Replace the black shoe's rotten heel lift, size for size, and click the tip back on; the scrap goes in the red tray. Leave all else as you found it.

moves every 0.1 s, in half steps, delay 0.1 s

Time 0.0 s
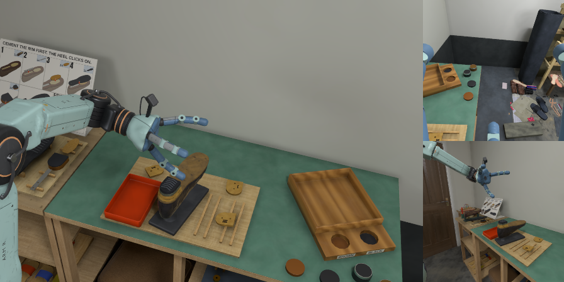C539 R500674453593519470464540416142t500418647i571541647m429541647e416631395

hold
B505499500
B517495500
B532490500
B543487500
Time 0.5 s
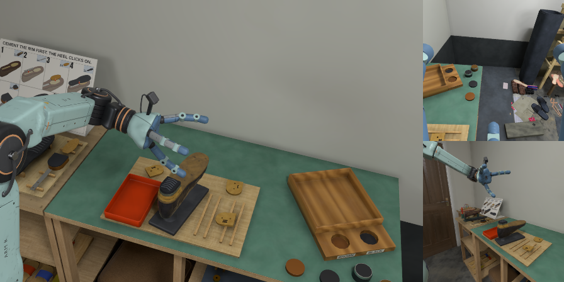C539 R501673456593519470465541416142t500418647i571541647m429541647e417631397

B549485500
B548486500
B539488499
B525493499
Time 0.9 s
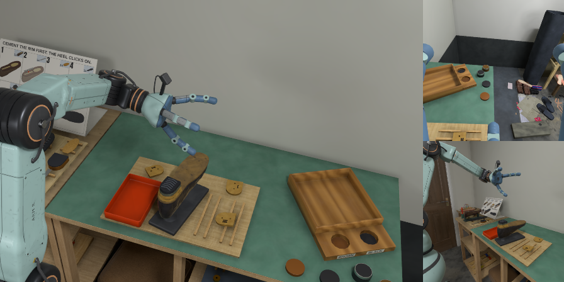C539 R506674479593519470464540416142t500418647i571541647m429541647e421631418

B510497500
hold
hold
hold
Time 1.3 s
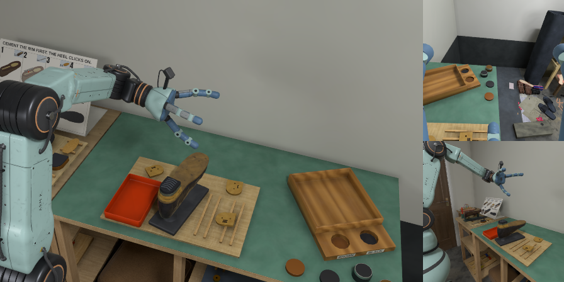C539 R507673482593519470464540416142t500418647i571541647m429541647e423631425

hold
hold
hold
hold
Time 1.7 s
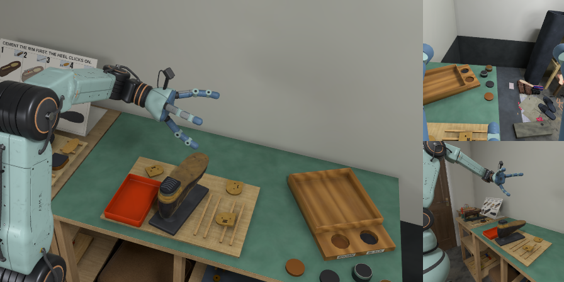C539 R507674483593519470464540416142t500418647i571541647m429541647e423631424

hold
R496506502509502503500t500507500i494497500m506497500
R492514500520504505500t500512500i490494500m510494500
R487522499536504509500t500511500i490494500m510494500
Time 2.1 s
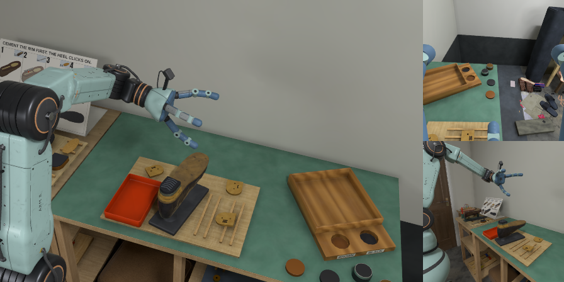C539 R506675483592523470462545419134t500425647i565537647m435537647e423630424

R483528500547506511500t500509499i491495499m509495499
R480532501557508515500t500506500i491495500m509495500
R480534501564508519500t500505500i490495500m510495500
R480534498564508522500t500505500i490494500m510494500
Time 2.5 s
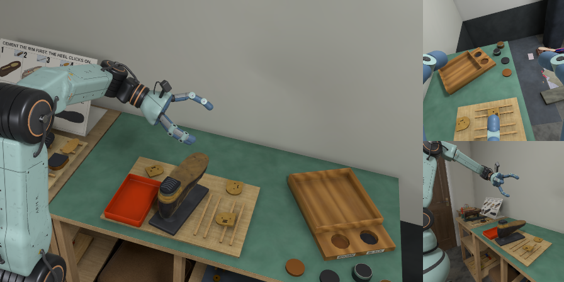C539 R503682483588541477454567441112t500434647i555532647m445532647e422629420

R480532498563510524500t500507500i490494500m510494500
R480532498564512525500t500508500i490494500m510494500
R480532498564514528500t500508500i496498500m504498500
R480532498562516531500t500508500i496498500m504498500
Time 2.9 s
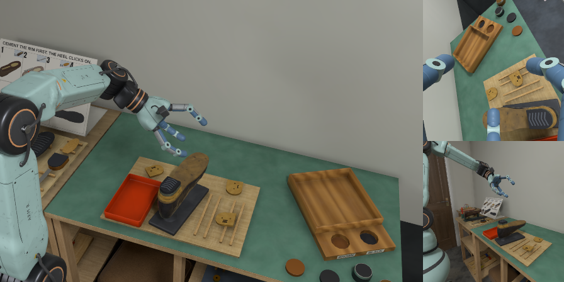C539 R498690483578563496438576482088t500443647i543525647m457525647e418627410

R480534501559520534500t500509500
R480536501555522538500t500499500i495497499m505497499
R479538499551524540500t500510498i483490496m517490496
R479540499545530543500t500504499i495497499m505497499
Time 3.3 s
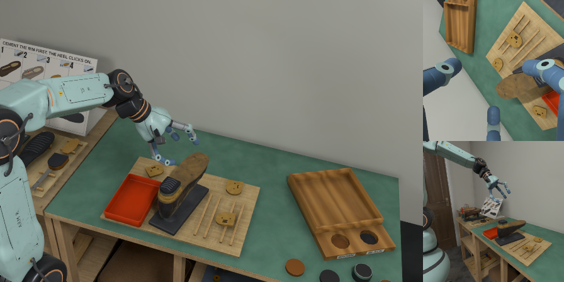C539 R493698484560578516421556524077t500449647i538522646m462522646e414626402

R479542499540534548500t500503500i505503501m495503501
R479544502528536552500
R479548502517540552500
R479548505503544552500
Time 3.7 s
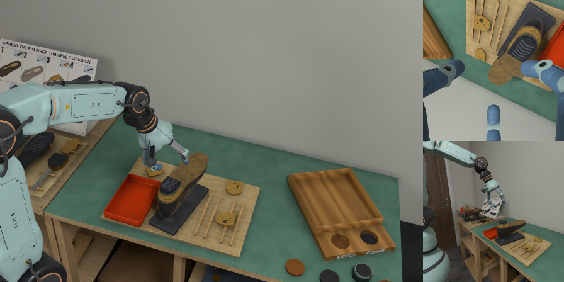C539 R488707484535590525419516557075t500454646i539523647m461523647e413626402

R479546505492544550500i501500500m499500500
R485542505481540543500
R489536503475532532500
R492526503478522523500
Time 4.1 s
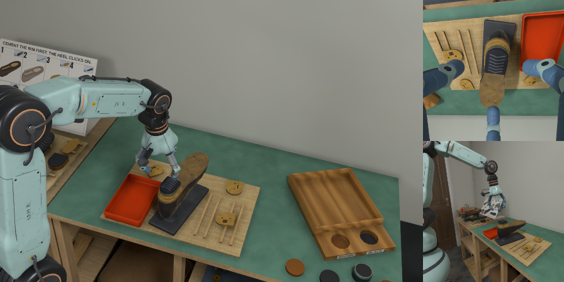C539 R483717485509599510440497580077t500454646i540523647m460523647e422628414

R494516503485514513500
R497508500492508506500
hold
hold
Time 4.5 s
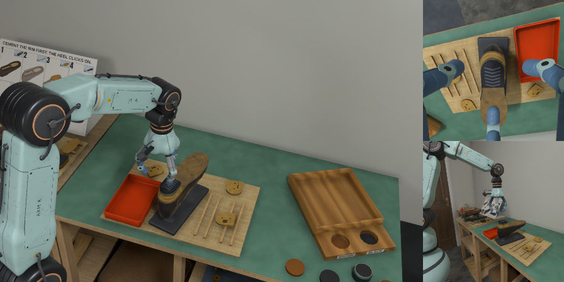C539 R482720485500600500448500585077t500454646i540523647m460523647e428630422

R503510506500498500500
R507520513
R510530518
R511540521500498500500
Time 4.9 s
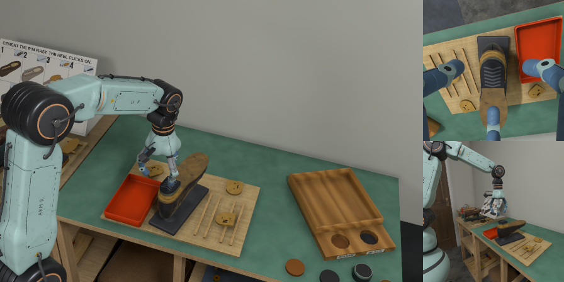C539 R483723487500600500447500585077t500454646i540523647m460523647e430631423

R512546519
R510546515
R505536510
R502526504
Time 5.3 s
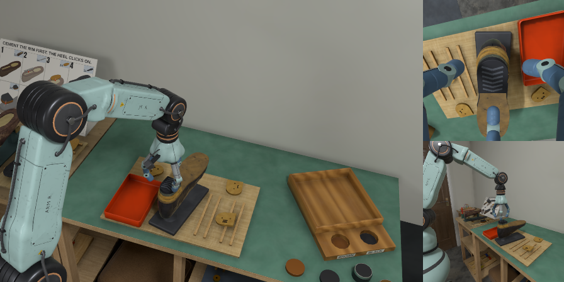C539 R485733490500600499446500584077t500454646i540523647m460523647e434634429

R500512500
R500504500
hold
hold
R503516503t500505500i496498500m504498500
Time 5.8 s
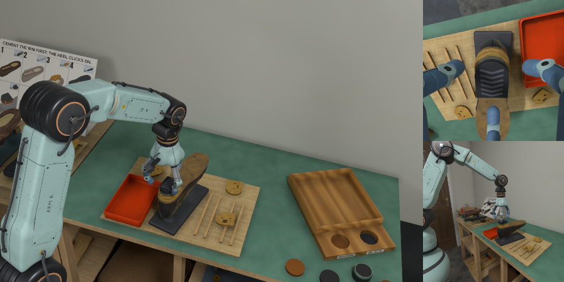C539 R485736491500600500447500585077t500454646i540523647m460523647e435635431

R504530504
R503524503t500505500i496498500m504498500
R500512500t500505500i496497500m504498500
Rt500505500i496497500m504498500
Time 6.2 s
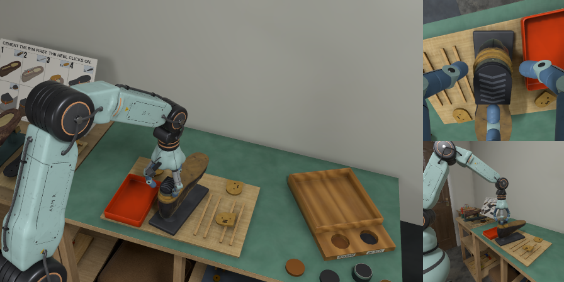C539 R486740491500600500447500585068t500459647i537521647m463521647e437636433

Rt500505500i496497500m504497500
Rt500505500i495498500m500500499
R500500500t500505500i495498500m500500499
Rt500505500i495498500
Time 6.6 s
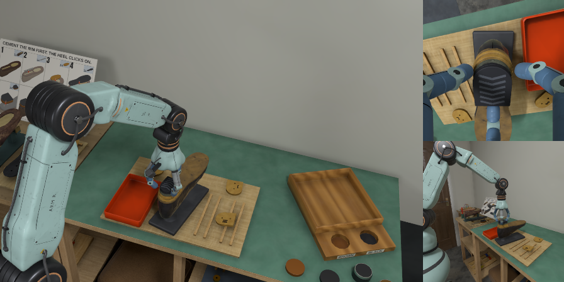C539 R486740491500600500447500585058t500465647i531518647m465520647e437636433

Rt500505500i495497500
Rt500499500i496497500m500500501
Rt500499500i495497500
Rt500501500i499500500
Rt500513496i486492494m514492496
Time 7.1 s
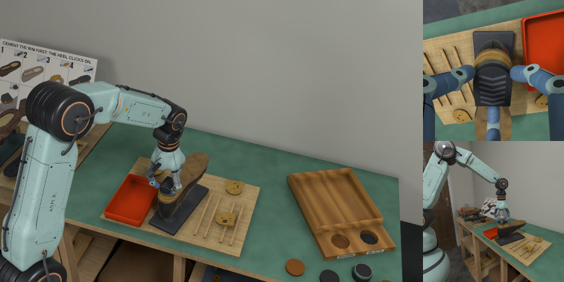C539 R486740491500600500447500585054t500467647i526515647m464521647e437636433

Rt500524491i474485486m528484489
Rt500530485i465480477m536479481
Rt500529486m535480482
Ri467480478m535480483
R500486500
R501422501i468479478
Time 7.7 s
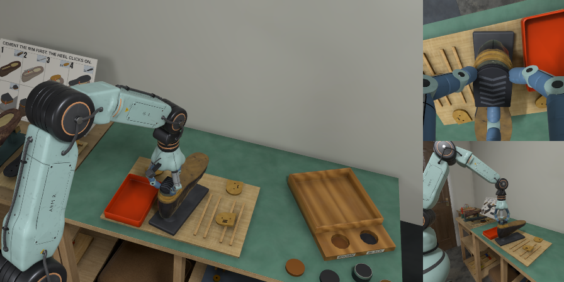C539 R486740491500600500447500585048t500470646i524515646m467520646e437636433

R500360500
R497394497
R499462499
hold
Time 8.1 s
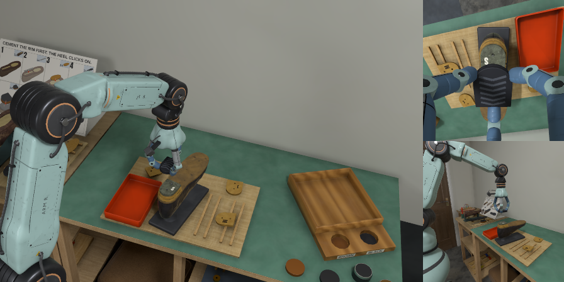C539 R485720491500600500447500584048t500470646i524515646m467520646e433632427

hold
R508490497500498500500
R521482492500496500500
R535488489500496500500
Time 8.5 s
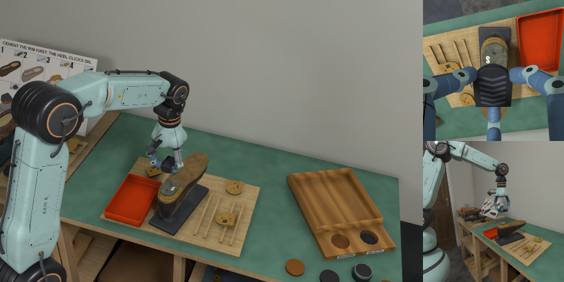C539 R488718490500600500445500584048t500470646i524515646m467520646e433633427

R543504486500496500500
R550526484500494500500
R552548483500494500500
R548570484500494500500
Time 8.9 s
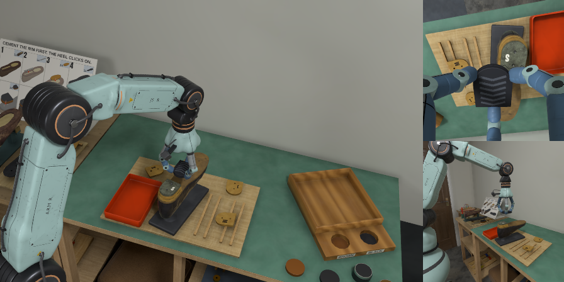C539 R497722488500600500442500582048t500470646i524515646m467520646e437634428

R543584486499492499500
R538590486499492499500
R534594488500492500500
R534594491501492499500
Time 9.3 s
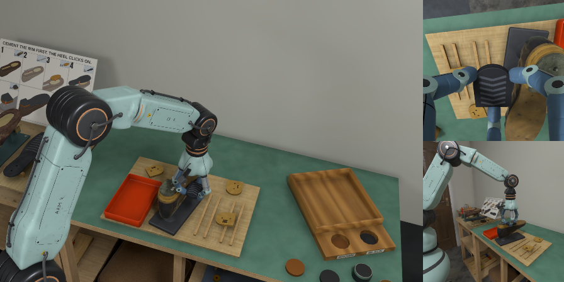C539 R506741484500600499438500578048t500470646i524515646m467520646e446639434

R531592491500492497500
R522594494499492499500
R511592497500494500500
R504578498
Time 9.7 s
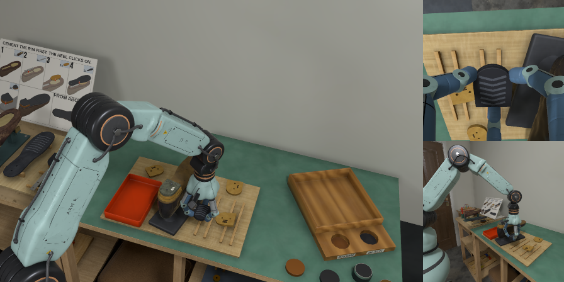C539 R512762483500600499433501575048t500470646i524515646m467520646e455646440

R501560499501498499500
R500544500
R500534500
R500524500
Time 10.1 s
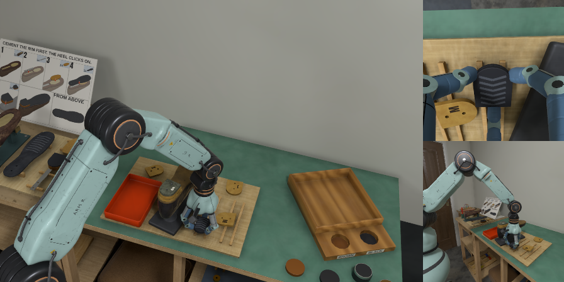C539 R512774483500600499432501574048t500470646i524515646m467520646e461652444

R500518500
R500510500
R500504500
hold
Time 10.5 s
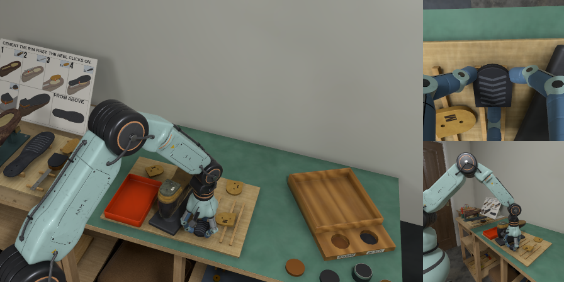C539 R512777483501600499432501574048t500470646i524515646m467520646e462654446

hold
R500500500t500515495i482488492m518488494
R500498500t500501500i499500500m501500500
Rt500498500i502501500m498501500
R500496500t500496500i503502500m497502500
R500486500t500488500i512506500m492504500
R500474500t500487500i513507500m491505500
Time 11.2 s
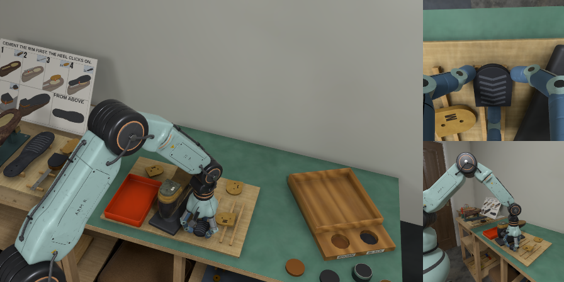C539 R512777483500600499432501574054t500467646i527516646m464522646e462654446

R500458500t500491500i510505500m495502500
R500442500t500497500i504502500m501498500
R499424501500502500500m504497500
R494408503500504500500
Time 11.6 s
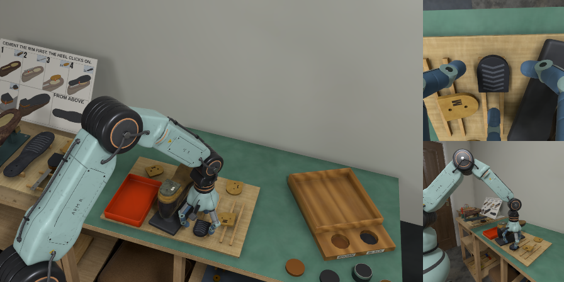C539 R512768483501600499432501574076t500455646i538522647m458525646e459650443

R489400503500508500500
R479400505499510501500
R465408511499512501500
R450422518500512500500
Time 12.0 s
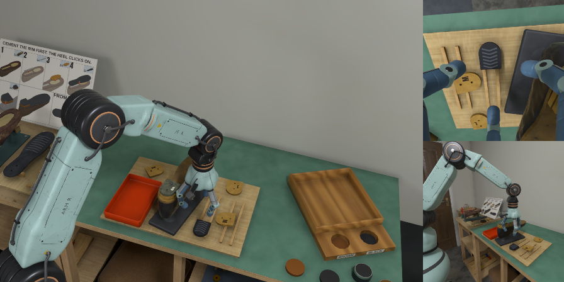C539 R509744484501600499437501578073t500455646i538522647m461523646e448640435

R437444523500510500500
R429466526501510501500
R432494529501508501500
R439514527500506503500
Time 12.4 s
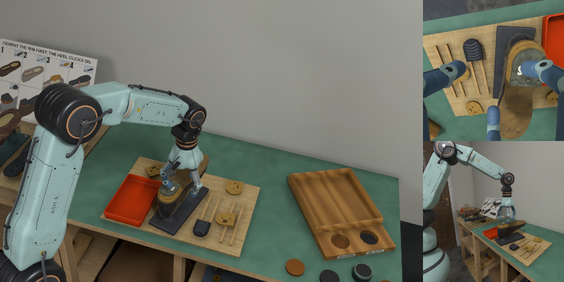C539 R496734488501600500443500582073t500455646i538522647m461523646e440636432

R458524521499504501500
R478524512500502500500
R490516505
hold
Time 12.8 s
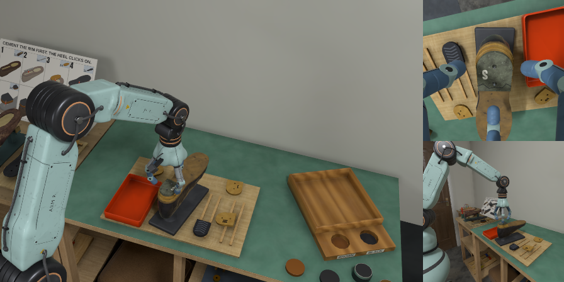C539 R487738493500600500446501584073t500455646i538522647m461523646e437636433

hold
hold
R500510500t500505500i496497500m504498500
R501520499
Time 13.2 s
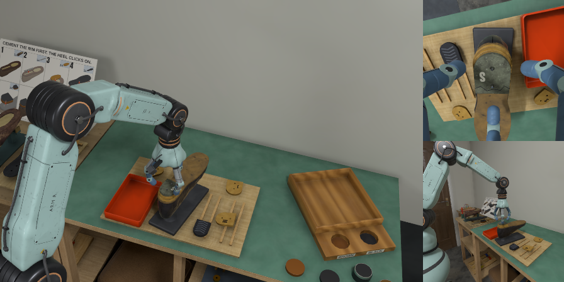C539 R486739493500600500446500584073t500456646i538522647m461522646e437636433

R501518499t500505500i496497500m504498500
R500512500t500505500i496498500m504497500
Rt500505500i496498500m504497500
Rt500505500i496498500m504498500
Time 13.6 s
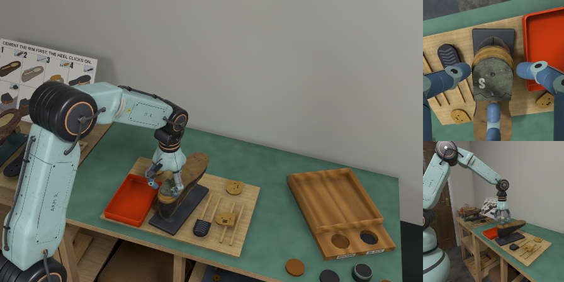C539 R486742492500600500446500584061t500462646i533519647m466520646e438637434

Rt500505500i496497500m504498500
Rt500499500i496497500m504498500
Rt500499500i496498500m504498500
Rt500503499i497499499m502499499
Rt500508498i494497498m505497498
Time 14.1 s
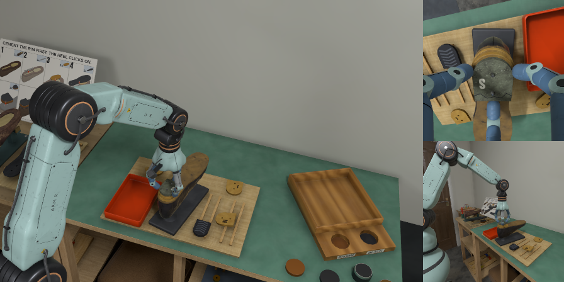C539 R486742493500600500446500584053t500464647i529516647m470517647e438637434

Rt500511497i490494496m510494497
R500492500i489493496m511494497
R500484500
R500478500
R500478500
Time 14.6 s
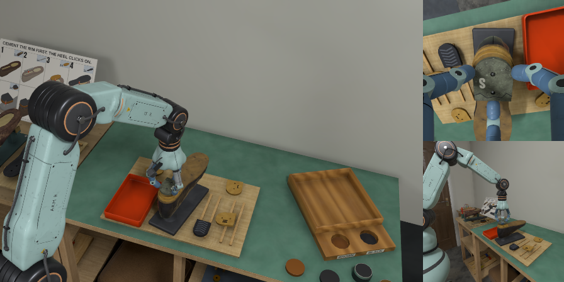C539 R486741493500600500446500584050t500467646i528516646m471517646e437636434

R500484500
hold
hold
hold
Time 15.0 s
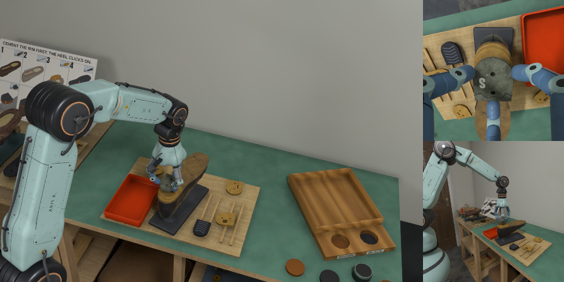C539 R486737493500600500446500584050t500467646i528516646m471517646e437636433

R493490504
R482480510500498500500
R465478519500494500500
R451486528499492499500
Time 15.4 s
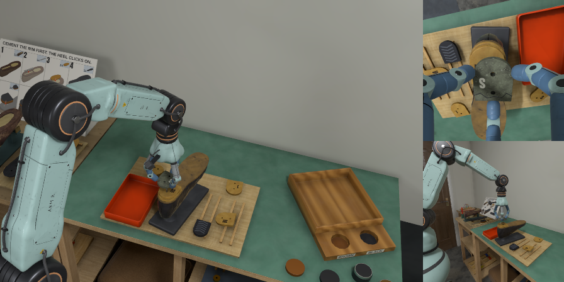C539 R484735494500600500445500583050t500467646i528516646m471517646e436635432

R443508534497492500500
R436532539499492501500
R437554537500492500500
R442570533500492500500
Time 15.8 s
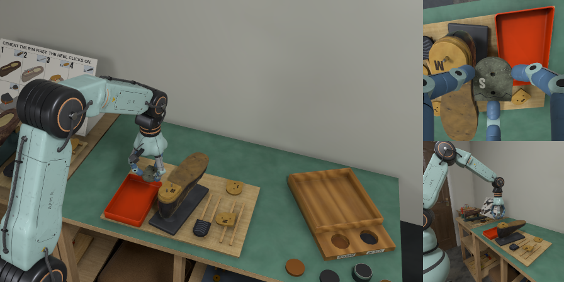C539 R469740503501600498439502579050t500467646i528516646m471517646e432636436

R447582530500492500500
R453588527500492500500
R462588522500492500500
R471582516499490499500
